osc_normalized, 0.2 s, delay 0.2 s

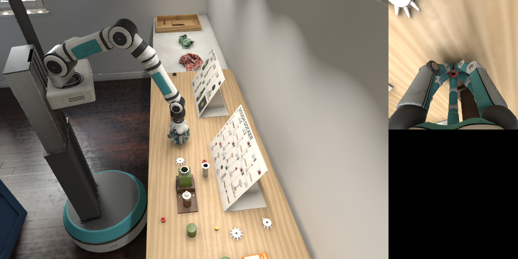R 541 -236 15, 0 0 -100, 16 99 0, 19, tips 0 -17 147, 16 -5 147, 11 15 147, -10 14 147, -16 -5 147. Base. Camera 271 -1272 1059, 24 70 -67, 94 -34 -2

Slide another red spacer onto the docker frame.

[0.002, 0.000, 0.072, 0.000, 0.000, 0.000, 0.98, 0.000, 0.007, -0.007, -0.011, 0.004, -0.007, -0.010, -0.010, -0.007, 0.008, -0.009, -0.008, 0.014, 0.004, -0.007, 0.000, 0.000, 0.000]
